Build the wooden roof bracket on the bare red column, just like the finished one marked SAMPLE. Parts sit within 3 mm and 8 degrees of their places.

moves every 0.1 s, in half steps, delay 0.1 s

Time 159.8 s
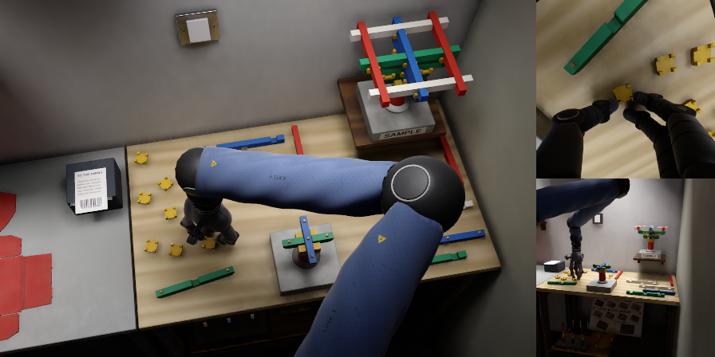C562 R458824382495600502411495545014t500477676i515521678m485506677e549688339

R546446501499494498500
R563440502499492498500
R566436502500492500500e546462446
R564432499500492500500e544458443
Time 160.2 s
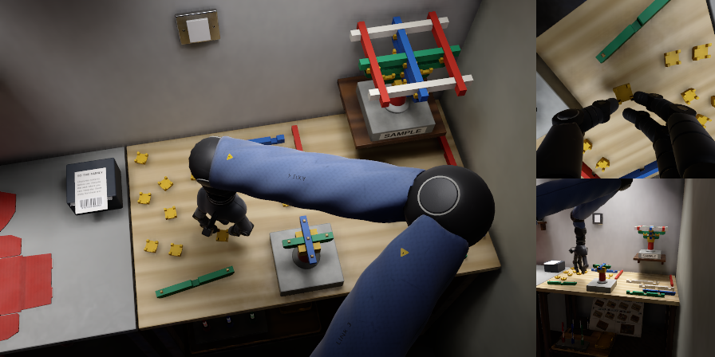C562 R469812382496600502409495541014t500477676i515521678m485506677e555681331

R563430495499490498500e544464443
R562430493499490498500e541466442
R564430492499492498500e539464439
R566432488499492498500e539468439
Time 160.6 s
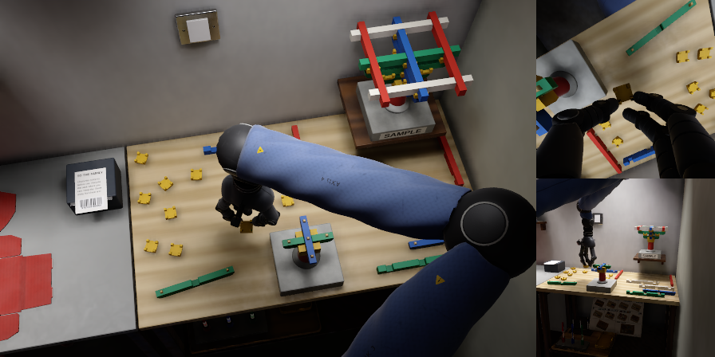C562 R483798381495600502406495535014t500477676i515521678m485506677e565672318

R570438486499492498500e541474438
R575450483499492498500e542482437
R578462478499492498500e542490437
R571478473499492498500e542498444
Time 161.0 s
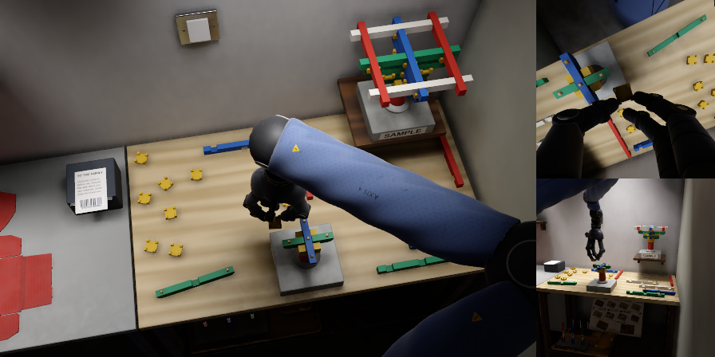C562 R497787378495600502405495530014t500477676i515521678m485506677e574665303

R562494474499492498500e537506454
R547504477499492498500e529510467
R533508481499490498500e521510477
R518506488499490498500
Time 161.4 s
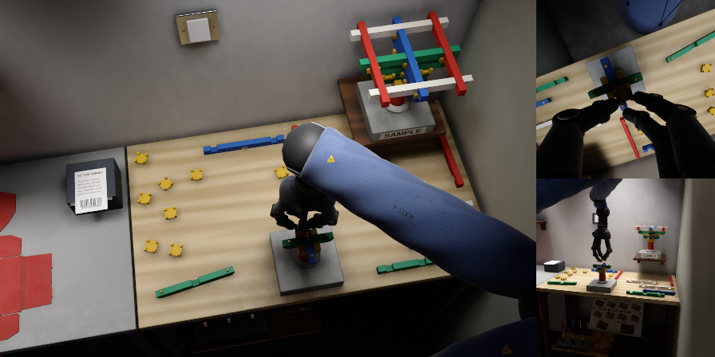C562 R511785372495600501403495523014t500477676i515521678m485506677e582666292

R509504492499492498500
R502500496
hold
Ri500493498
hold
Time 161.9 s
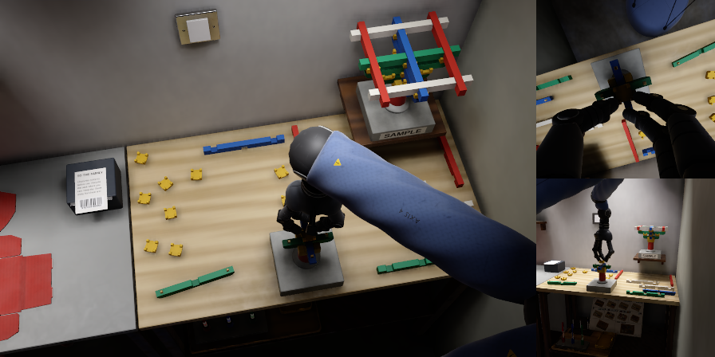C562 R514786371495600500402496518014t500477676i515521678m485506677e583666290

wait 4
R499498498
R499502498498502501500
R498506497497502502500
R498510497
R499508498
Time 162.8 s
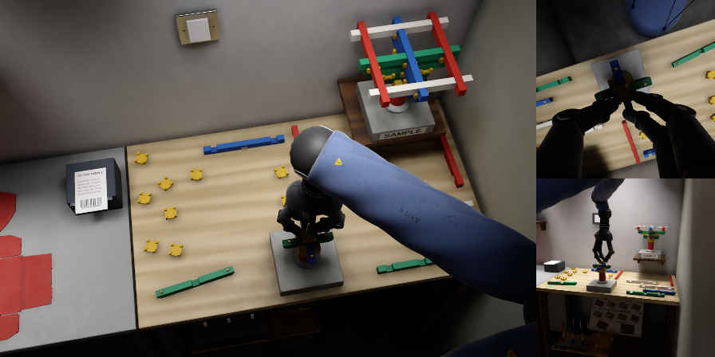C562 R514787371495600499402495519014t500477677i515521678m485506677e583667291

R499504498
R497500499
hold
hold
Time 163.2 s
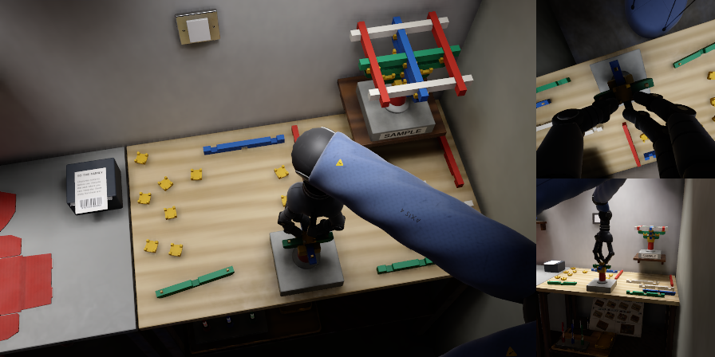C562 R514789371494600498402495519014t500477677i515521678m485506677e584668291

hold
Rt500502500i500496499
Rt500501500i500499500
Rt500499500i500502500m500502500
Rt500497500i500503500m500503500
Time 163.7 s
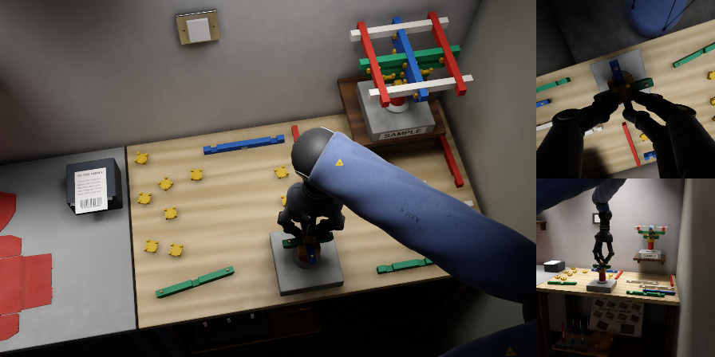C562 R514789371494600498402495519015t500477677i515521679m485506677e584668291

Rt500496499i500504499m500505500
Rt500492500i500507500m500513501
Rt500495500i500505500m500518501
Rt500499500i500502500m500516501
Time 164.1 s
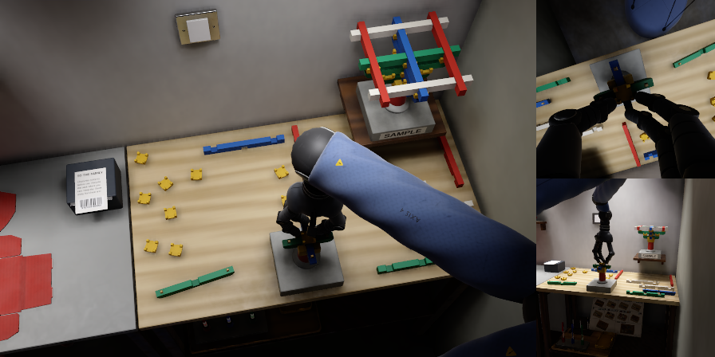C562 R514789371494600498402495519023t500472677i515526678m485511677e584668291

Rt500501500
hold
R497488499m500502500
R496474498
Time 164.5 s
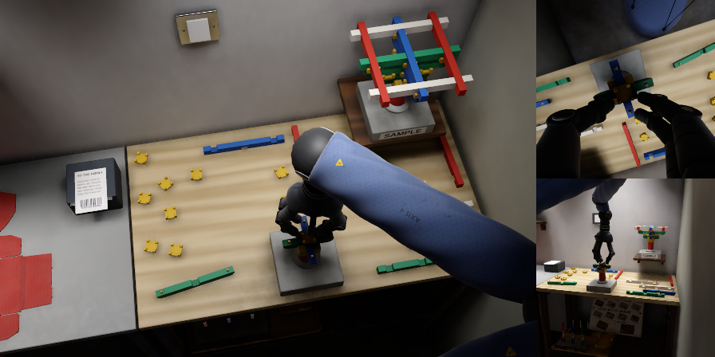C562 R514789371494600498402495519034t500471677i515528678m485526678e584668291

R495472515
R495486544500502500500e480496528
R491514570e469506551
R490540583502502499500
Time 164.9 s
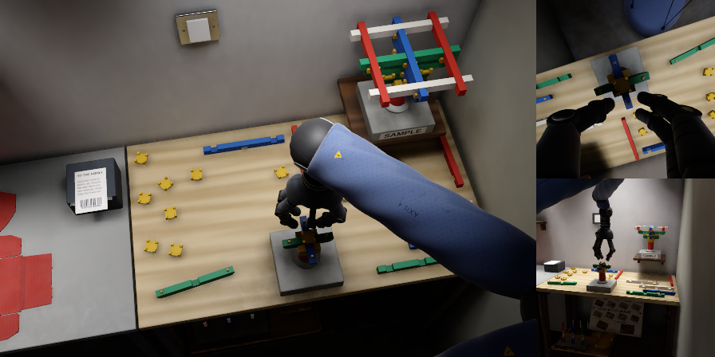C562 R514785375494600499402495519034t500471677i515528678m485527678e582666293

R484556582
R475566576
R468570568e463544574
R467572562e464544569
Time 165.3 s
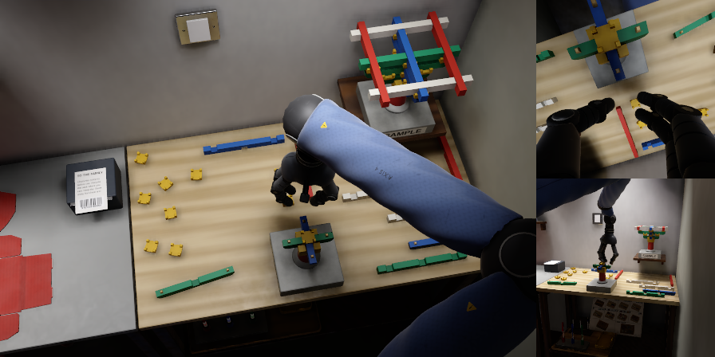C562 R511797393494600498402495520034t500471677i515528678m485527678e574672309

R472568556504502499500e468546561
R478560547
R482548535
R488536525
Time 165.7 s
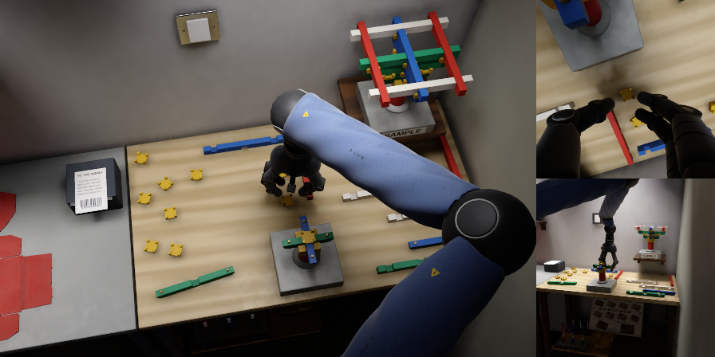C562 R505811406495600499402495521034t500471677i515528678m485527678e566681322

R490526518503502498500
R493514512
R495506503
hold
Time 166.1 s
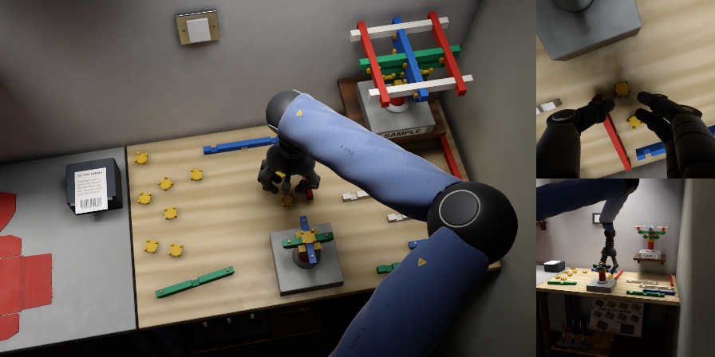C562 R504818410495600500403495522034t500471677i515528678m485527678e563685327

hold
hold
hold
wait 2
R498508501501492502500
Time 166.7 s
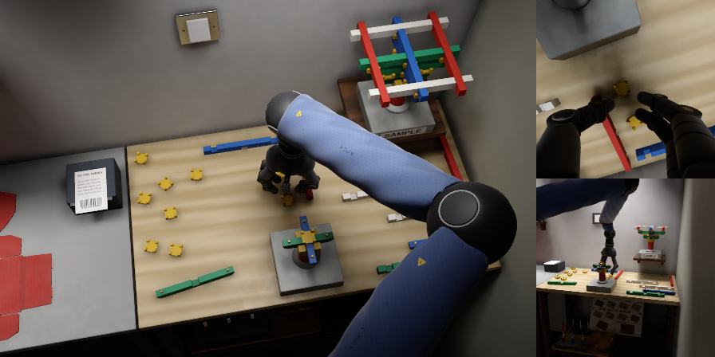C562 R504818410495600501403495522034t500471677i515528678m485527678e563686327

R499522503501486502500
R500532500500490500500
R497532499e496520512
R497524499e497516509
